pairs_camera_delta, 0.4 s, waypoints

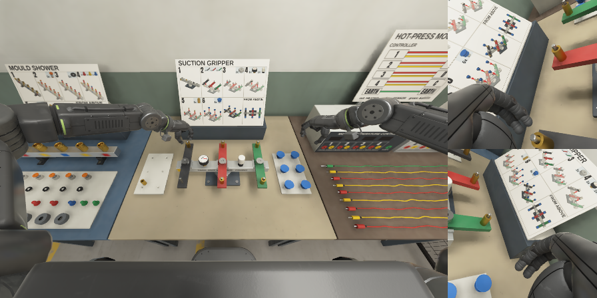R 327 -43 565, 0 61 79, -64 -61 46, 40, tips 13 13 105, 20 65 105, 5 66 105, -8 33 55, -18 32 50. L -167 -42 651, 0 61 79, -71 56 -43, 26, tips 13 -19 104, 20 -58 105, 5 -59 105, -8 -35 50, -18 -33 46. Base. Head 0 52. Camera 645, 0 -61 -79

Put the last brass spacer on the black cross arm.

R: position x=-1 y=+0 z=-1 rotation rx=+0.0 ry=+0.0 rz=-0.1 grip=+1 thumb thumb_x=+0 thumb_y=+0 thumb_z=+0 index index_x=+0 index_y=+1 index_z=+0 middle middle_x=+0 middle_y=+0 middle_z=+0 ring ring_x=+0 ring_y=+0 ring_z=-1 little little_x=+0 little_y=+0 little_z=+0 | L: position x=-127 y=+88 z=-34 rotation rx=+0.1 ry=+0.0 rz=+0.0 grip=+1 thumb thumb_x=+0 thumb_y=+0 thumb_z=+0 index index_x=+0 index_y=+0 index_z=+0 middle middle_x=+0 middle_y=+0 middle_z=+0 ring ring_x=+0 ring_y=+1 ring_z=+5 little little_x=+0 little_y=+1 little_z=+4 | base forward=+0 left=+0 turn_left=+0.0 | head pan=+0.1 tilt=-0.1
